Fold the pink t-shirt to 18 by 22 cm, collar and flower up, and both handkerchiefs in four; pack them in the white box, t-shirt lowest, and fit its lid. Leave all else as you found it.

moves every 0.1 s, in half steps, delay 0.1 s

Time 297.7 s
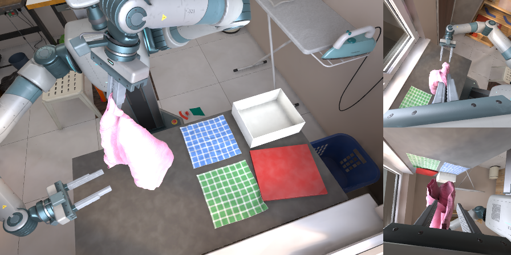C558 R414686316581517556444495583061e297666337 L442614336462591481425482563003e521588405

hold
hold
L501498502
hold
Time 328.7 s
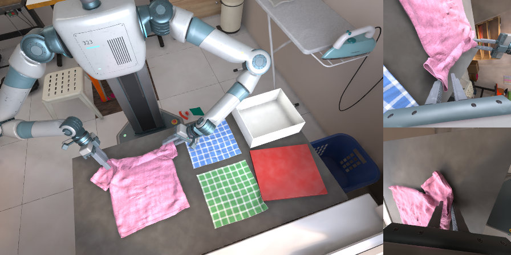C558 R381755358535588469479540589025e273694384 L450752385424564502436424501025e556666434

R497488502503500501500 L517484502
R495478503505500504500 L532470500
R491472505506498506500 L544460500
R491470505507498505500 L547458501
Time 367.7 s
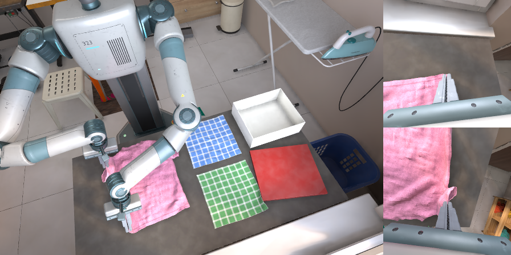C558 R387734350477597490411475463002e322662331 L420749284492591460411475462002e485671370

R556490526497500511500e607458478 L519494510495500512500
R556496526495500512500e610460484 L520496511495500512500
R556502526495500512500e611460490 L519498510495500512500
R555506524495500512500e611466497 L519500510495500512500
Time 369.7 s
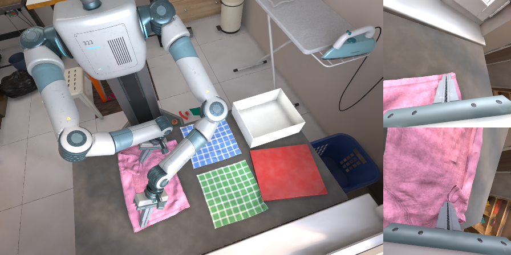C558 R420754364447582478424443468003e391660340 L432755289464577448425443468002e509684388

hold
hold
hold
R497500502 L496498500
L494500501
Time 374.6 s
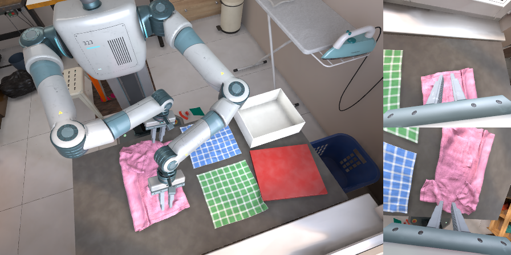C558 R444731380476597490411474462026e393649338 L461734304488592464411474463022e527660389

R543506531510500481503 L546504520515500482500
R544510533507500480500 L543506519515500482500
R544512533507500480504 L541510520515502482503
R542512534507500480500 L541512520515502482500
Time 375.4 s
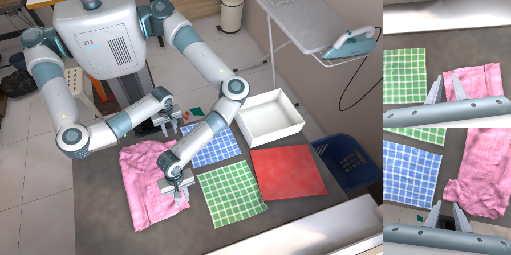C558 R460734391500600500408500461036e394656340 L477737310508598481408500461028e527655386

hold
hold
R498524501 L499520503e497506499
R498552501 L501542502
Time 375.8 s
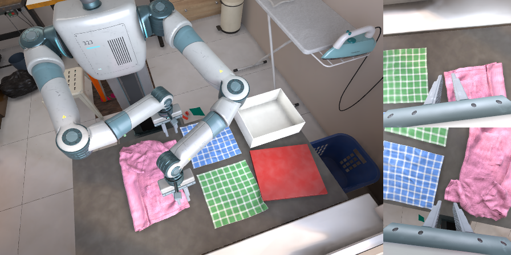C558 R460735391500600500408500461036e393657340 L477737310508598481408500461028e527655386

R496570500 L501558502
R497572499 L501560502
R496572498 L501560502
R497570499 L502558503
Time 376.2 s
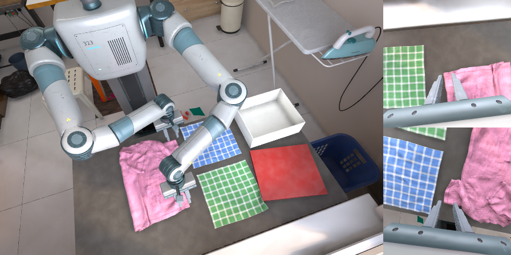C558 R460748391500600500408500461036e393665342 L478748310508598481408500461028e525661387

R497554499 L501544502
R498534501 L501530502
R498520501 L498520501
R497516502 L497518502
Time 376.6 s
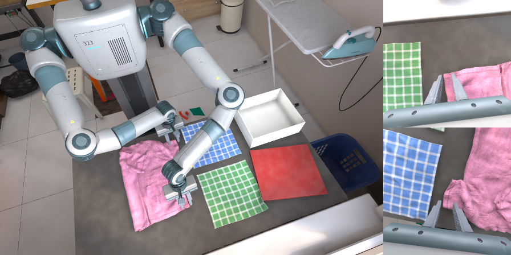C558 R460756391500600500408500461036e392669343 L478755311508598481408500461028e523665387

R497516502 L497516502
R498516501 L498514501
L498508501
R498504501500500500493 L498504501500500500496
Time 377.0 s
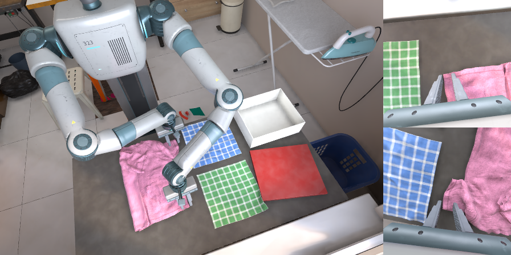C558 R460759391500600500408500461037e392671344 L478758311508598481408500461028e523667387

R497502499 L497502499
R495502498500500500494 L495502498500500500493
R492502498 L495502498
R492502498500500500494 L493502499500500500495
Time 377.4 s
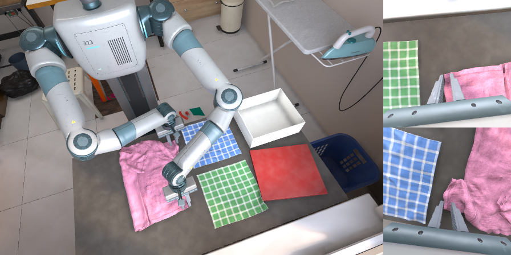C558 R459759391500600500408500461023e392671344 L478758310508598481408500461019e522667387

R489502497 L493502499
R491502496500500500494 L493502499500500500496
R489502497 L492502498e492498493
R491502496499500498497 L493502499500500500497
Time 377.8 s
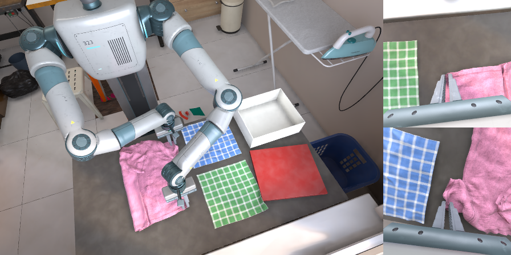C558 R458759390500600500408500461011e391671343 L477758310508598481408500461010e522667387

R489502497 L492502498
R489502497500500500495 L493502499500500500495
R489502497 L490502499
R489502497
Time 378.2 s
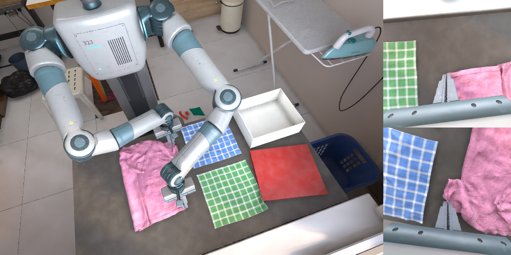C558 R457759390500600500408500461003e390671343 L476758310508598481408500461002e521666386

R492502498500500500500 L493502499
hold
hold
hold
hold
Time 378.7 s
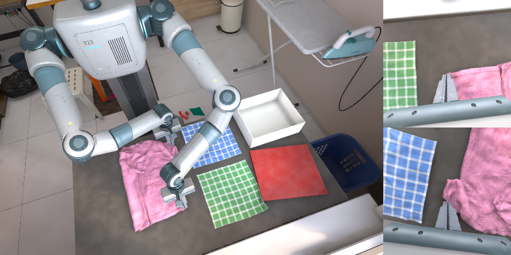C558 R456759389500600500408500461003e389671342 L476758309508598481408500461002e521666386

R493482499502500496500 L494494501500500496500
R490462499503500494500 L493484499502500492500
R488444495505500488500 L490476499503500489500
R485440494505500488500 L492472498505500488500
R479442491505500488500 L490472499505500488500
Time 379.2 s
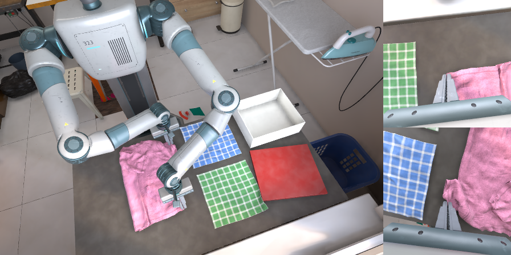C558 R455754389504600502408504461003e385668340 L475756309511598482408504461002e519665384

R476444490505500488500 L487474498505500488500
R470446487506500490500 L486474496503500489500
R468448484506500490500 L484476495503500489500
R461452481505500488500 L480476493503500489500
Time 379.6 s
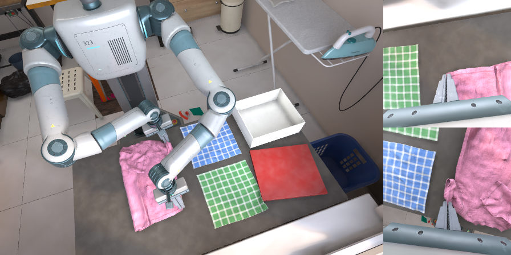C558 R451744387511599505409512461003e377663334 L473752308518597485408511462002e515663380

R459456480505500488500 L477478492505500488500
R456458479505500488500 L474480491505500488500
R452462476506500490500 L474482491504500486500
R449468476506500490500 L475484493502500487500
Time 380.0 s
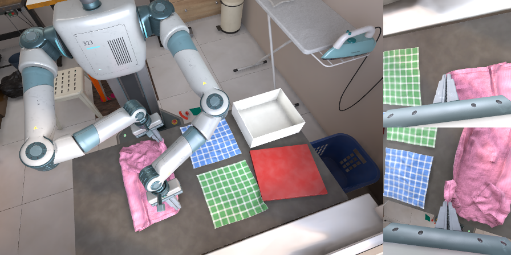C558 R445735383518598507410520462003e364659330 L469748307524596487409518462002e509661376

R449474474505500488500 L474486491503500489500
R447480475503500489500 L474490491503500489500e449490474
R446484473503500489500 L473492490505500488500
R446488473506500490500 L473494490503500489500
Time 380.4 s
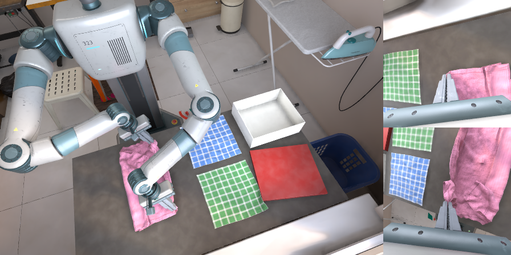C558 R434730377526596511411528463003e343656327 L464746305532594489411526463002e498658370

R447494471505500488500 L473496490503500489500
R448500472505500488500 L473498490503500489500
R449504474505500488500 L473500490503502489500
R449510476506500490500 L474504491503502489500
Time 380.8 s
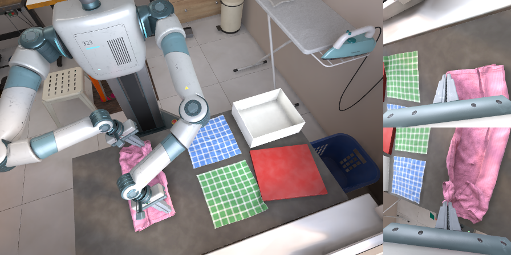C558 R425729372532594513414535464003e324656330 L460746302538592492413533463002e489659367

R452516476506500490500 L477506492503500489500
R455522477503500489500 L478508494503500489500
R458526478503500489500 L480510493503500489500
R461532481505500488500 L480512493503500489500
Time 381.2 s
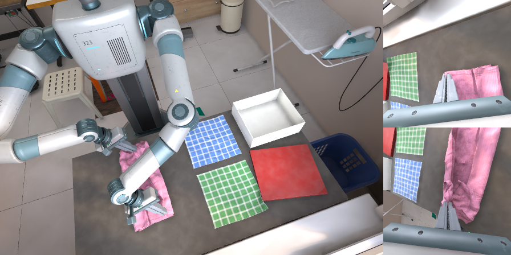C558 R417732368538591516416541465003e311657333 L456747301544590493415539464002e481660365

R465536483505500488500 L483514494503500489500
R469540485505500488500 L486516496503500489500
R473542488503500489500 L487518498503502489500
R478546489503500489500 L489518497503502489500
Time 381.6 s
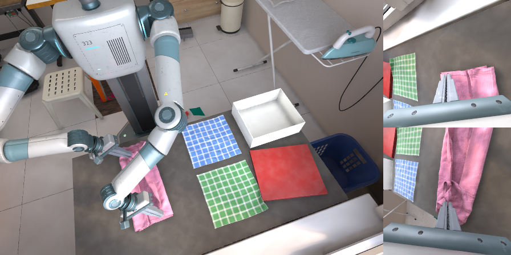C558 R410739364545587519420549466003e297661340 L452750299550586496418546465002e468663364

R483550491503500489500 L492518498502500487500
R488552495505502488500 L496520500502500487500
R492550498505502488500 L497520502503500489500
R497534499 L498512501
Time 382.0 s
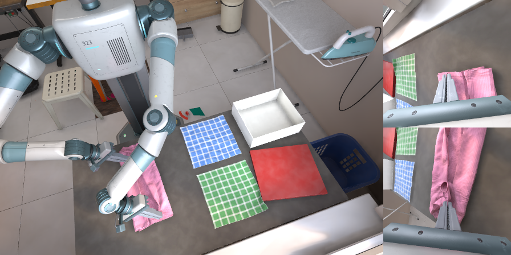C558 R407747362550584521423555467003e293664344 L450754298556583497421552467002e459666365

R498516501501500497500
hold
R502500503
L502498503
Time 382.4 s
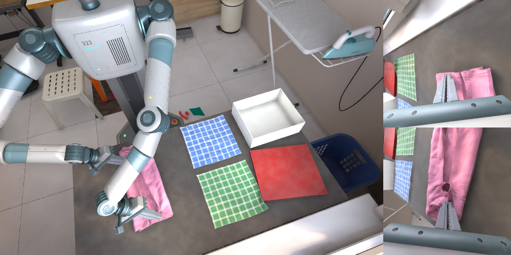C558 R406752362553582522425558468003e291666346 L450756298558581498423554467002e454668366

hold
hold
R502498503 L503498505
R505498504 L506496506
hold
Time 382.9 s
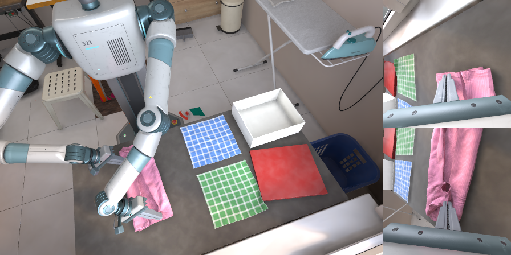C558 R406752362553582522425557468003e291666346 L450756298558581498423554467002e455668366

hold
hold
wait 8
R501498506 L503498505
R499500510 L505498504
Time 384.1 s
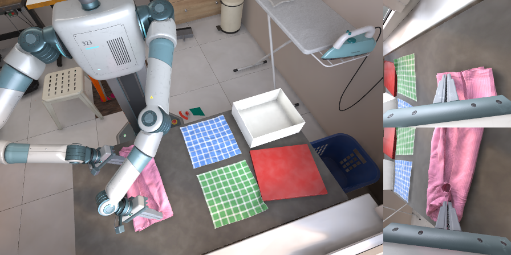C558 R406752362553582522425557468003e292667346 L451756298558581498423554467002e456668365

R499502514 L507498505
R499502514 L507498505
R501502513e503500498 L508500507
R500502512500500500510 L507500505500500500510
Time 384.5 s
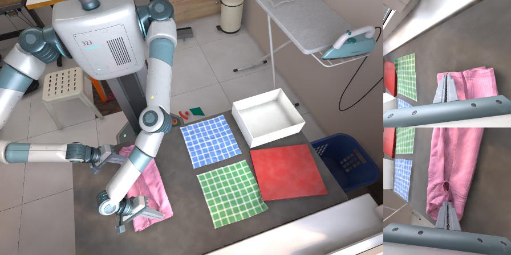C558 R406753364553582522425557468003e291667346 L451756299558581498423554467002e457668365

R500498509500500500506 L505498504500500500506
R501496506 L502494503500500500507
R500494504500500500507
R501494502500500500514 L502492503500500500508
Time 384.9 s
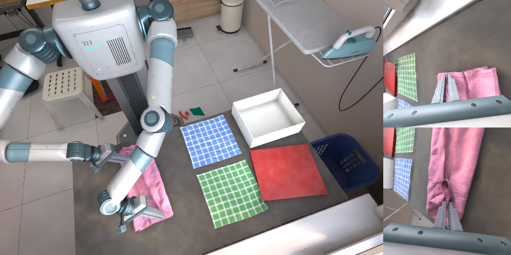C558 R406753365553582522425557468008e291667346 L452756299558581498423554467014e458668365

R501494502 L502494503
R501494502 L502496503
hold
R499494503 L499494503
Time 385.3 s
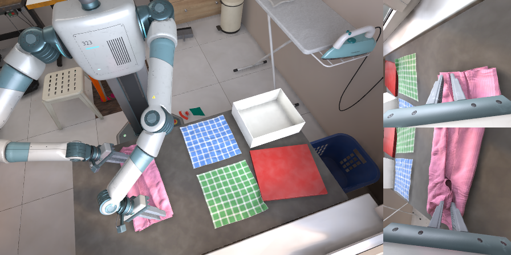C558 R406752365553582522425558468022e291667346 L452755299558581498423555467022e458667365

R492482498 L494484501496502505500
R483470494 L488472502494502510500
R477460492 L488464502492502514500e550470490
R477456492 L486462503490500515500
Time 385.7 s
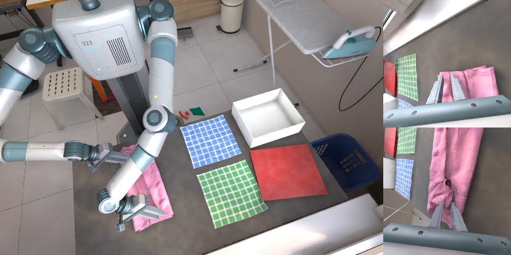C558 R404749364553582522425558468022e289665346 L451753299556583496421552467022e462666365

R476456490 L488464507490500515500
R475460489498498501500 L490464515490502515500
R477464488496496505500 L498462524495508516500
R479468487492492509500 L504460535498514517500
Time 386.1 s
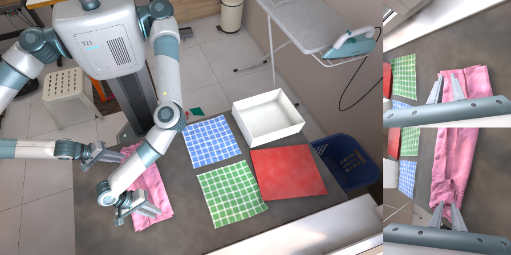C558 R399741362553582522425557468022e283658348 L448746300548587490416542465022e476659364

R481468483489490513500 L510460545501516518500
R480470481487488514500 L513460552501518518500
R480472481487488514500 L515458556501518518500e597476525
R480474481486488515500 L517458559501518518500e595476529
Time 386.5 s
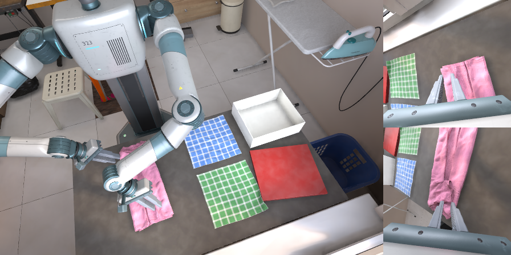C558 R395736358545587519423549459022e284652346 L450739308536592485409532474022e494655367

R480474481487490517500 L517460562501518518500e592476533
R482474480488490516500e517466481 L517460562502518520500e587478536
R482472480487490514500 L518460561502518520500
R482474480487488514500 L516462560501518518500
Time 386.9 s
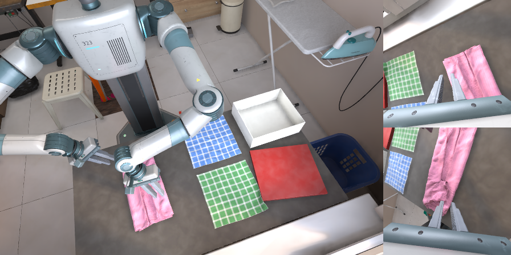C558 R392732355537592515422540452022e285648344 L452733317525595481404522484022e507651372

R483476482487488514500 L512466562501518518500
R486476483487488514503 L510468563501518518503
R489478485486486512500 L509472564503522514500
R493478488484482509503 L504476564503528510503
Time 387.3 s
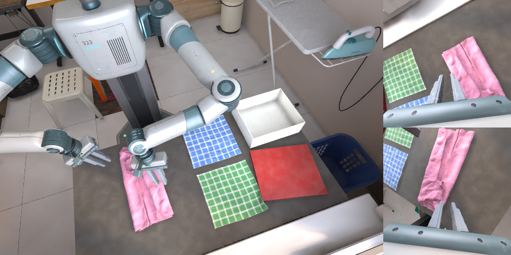C558 R389728351528595510423529443025e288643342 L454726328512597479401511495025e521649380

R496482489485478506500 L499482567505530504500
R497482490485478506503 L495486567505532504503e535486526
R497484490488478507500 L493488568505532504500
R500484491487478505503 L495488567505532504503
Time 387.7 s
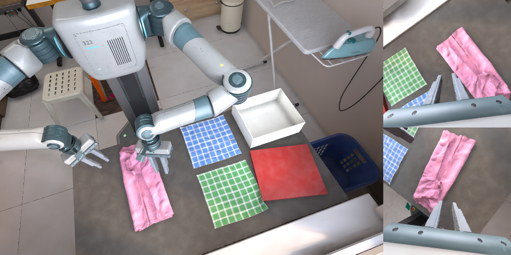C558 R388725349523597505429520432031e290640340 L454723339504598480401507513031e529647386

R501486493487478505500 L494490570505532504500
R501484493485478506503 L494490570504532502503
R501484493485478506500 L492490571502532503500
R500484491485478506503e519480489 L493490568503532505503
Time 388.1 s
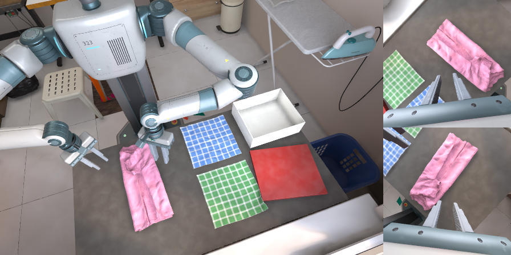C558 R388722347519598499440510421037e293637338 L453721353497598482406504535037e536646392

R500486491487478505500e516480491 L493490568505532504500
R500484491488478507500 L493490564505530504500
R500490496491484505500 L494492547504522502500
hold
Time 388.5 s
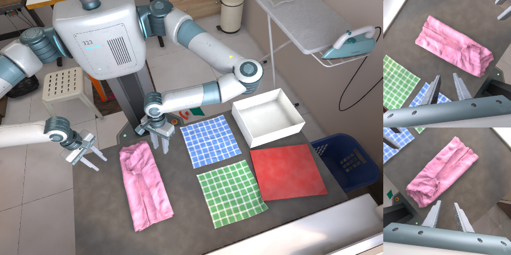C558 R388719345516598494450502413040e295634336 L452719363492598484414501551040e539645395

hold
L499498503500500500500
hold
R500498504500504500500 L498500504
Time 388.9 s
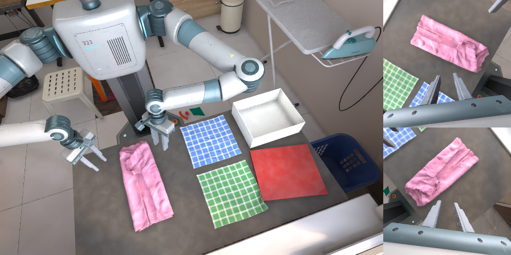C558 R388719344515599492453500412040e296633336 L452719366491598485416500555040e540645396

R497504511503516498500 L488506511500506500500
R495510519508530498500 L478514522500512500500
R492516523512540498500 L472518527500516500500
R493516525514544497500 L469520531499518498500
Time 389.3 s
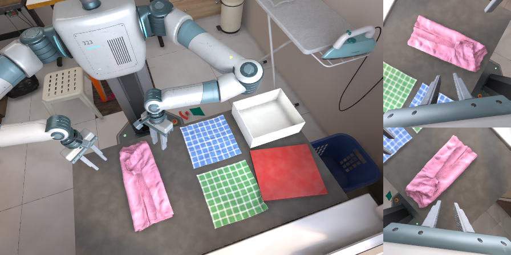C558 R387721347515599494440504420040e295636337 L449721369490598486420500560040e538647395

R494516526513544495500 L468518529497518499500
R494514526511544496500 L469518531498518501500
R494516526511542496500 L471520530498516501500e479512484
R494516526512544498500e491518508 L469520531500518500500e477514481
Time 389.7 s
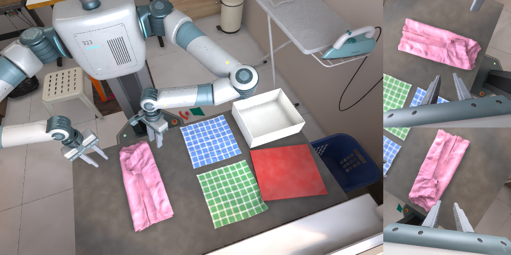C558 R386723350516599497423511437040e293639338 L444724373489598486426501567040e535649393

R494516526514544497500 L468518529499518498500
R494516526514544497500 L469518531500518500500
R494516526513542495500 L469520531500518500500
R496516525511542496500 L469520531500516500500
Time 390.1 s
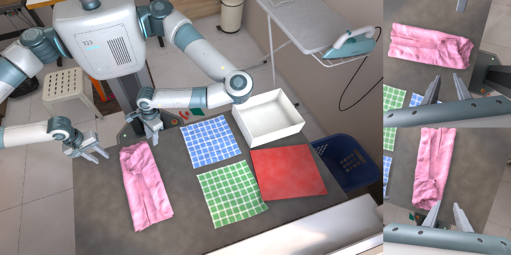C558 R385727355519598501408518464040e290644340 L437729379487598487435501576040e530653389

R496516525511544496500 L469520531497516499500
R496516525512544498500 L471518530497518499500
R497516527514544497500 L474518526498518501500
R499514526514544497500 L474518524500518500500
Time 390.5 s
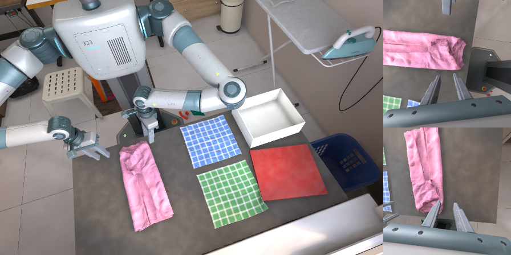C558 R384730360521598503403521492040e288649343 L432732384486598488443502582040e525658386

R502514524512544498500e493520508 L477516520499514498500
R505516525509542500503 L479514516499510498500
R508516526509542500500 L483514514497506499500
R510516526509542500500 L485514511497506499503
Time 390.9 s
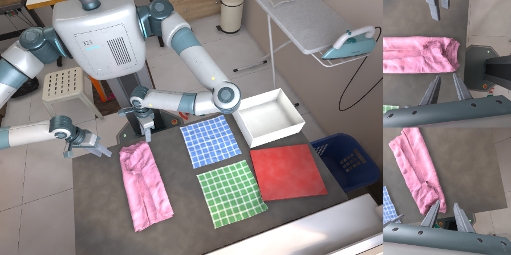C558 R384733364523597504405522520043e287653344 L428735386486598488449503586040e521661383

R512514525509544500500 L487514510497506499500
R513516527508544502500 L488512507497506499500
R515516526508544502500 L488512507497506499500
R514516524509542500503 L488512507499506498500
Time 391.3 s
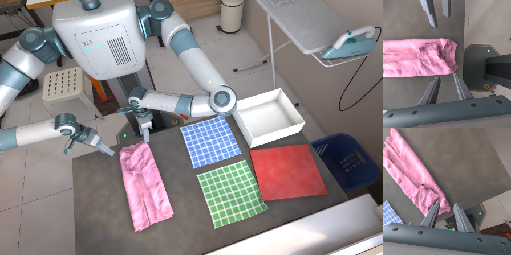C558 R386736368523597503414519546043e290660344 L426738388486598487453505588043e518664382

R514516524509542500500 L488514507499506498500
R512516525509542500500e516532505 L488512507497506499503
R512516525510544501500 L486512508497506499500
R512516525510544501500 L488512507497506499500
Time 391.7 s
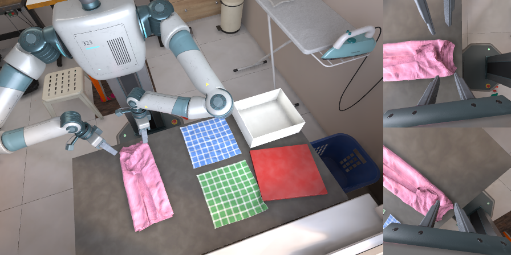C558 R389739372524597502429516569046e292666345 L423740388487598487456506590046e515666381

R512516525509544500500 L488512507497506499500
R514514524507542501503 L488512507497506499500
R514514524507542501500 L486512508497506499500
R514514524507540501500 L488512507497506499503
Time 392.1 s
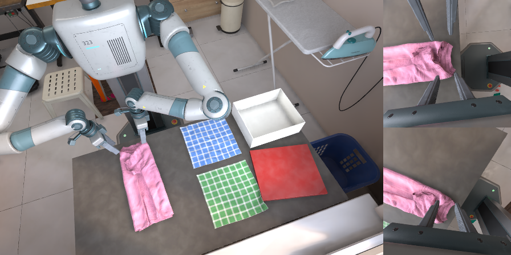C558 R391742376524597501450511586049e295674347 L421743389487598486460508591046e511668380

R508510518507528501500 L491508505
hold
R502500503500504500500
hold
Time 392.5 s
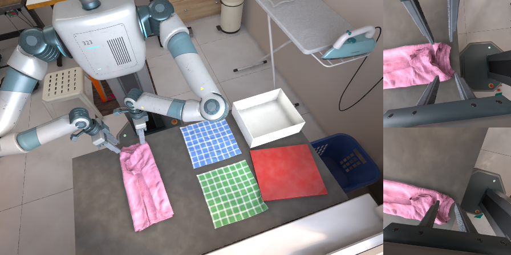C558 R392744378524597501461508592049e296678348 L420744390487598485461509592049e510670380

hold
hold
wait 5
R502516503 L500516500
R505534504500500500503e503512505 L498534501
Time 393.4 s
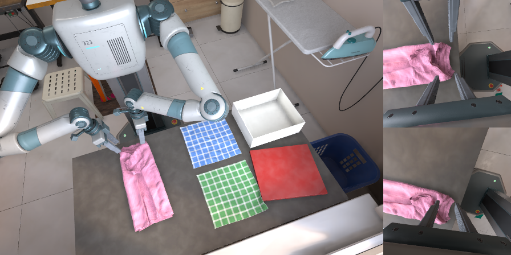C558 R392744378524597501461509592049e297678348 L420745390487598485461509592049e510670380

R506548506 L498546501
R507546505 L498546504e496522509
R505536504 L499538503
R502526503 L499528503
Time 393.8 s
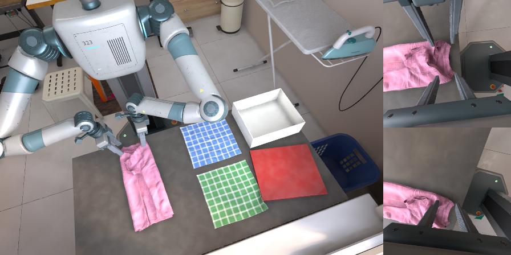C558 R393753379524597501461509592052e297682350 L419753390487598485461509592049e509674382

R501520502 L499520503
R500518500 L501516502
R500516500 L501516502
R501516502 L501516502
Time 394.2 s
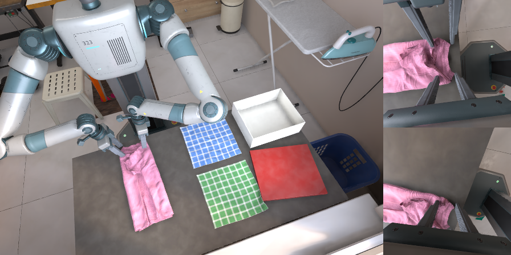C558 R393756379524597501461509592052e297684351 L419756390487598485461509592049e510676383

hold
R501504502500500500493 L501504502500500500493
R502500499 L502500499
R502500496500500500492 L502500496500500500493
